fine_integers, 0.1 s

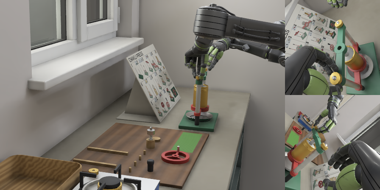R 553 -133 207, 11 59 -80, -15 80 58, 30, tips 15 25 124, 21 69 125, 4 70 125, -12 70 122, -28 72 109. L 457 128 217, 1 0 -100, -76 65 0, 27, tips 15 -23 125, 24 -65 125, 6 -66 125, -10 -40 66, -21 -39 60. Base. Camera -394 1657 588, 57 -78 -25, -80 -60 2
55337,-13278,20744,-1579,28365,9246,2995,1514,2454,12429,2110,6929,12524,412,6969,12525,-1243,7007,12179,-2775,7199,10921,45673,12802,21702,-13039,28499,-22,2724,1524,-2338,12460,2362,-6541,12528,616,-6584,12501,-979,-4027,6598,-2131,-3926,5966,0,0,0

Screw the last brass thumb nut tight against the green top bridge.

55360,-13270,20729,-1583,28365,9229,3037,1514,2467,12428,2115,6998,12504,437,6990,12504,-1245,7002,12182,-2767,7185,10920,45740,12904,21698,-12953,28544,-17,2193,1502,-2465,12441,2362,-6041,12528,616,-6184,12501,-983,-4030,6678,-2054,-3926,5950,-6,-3,3
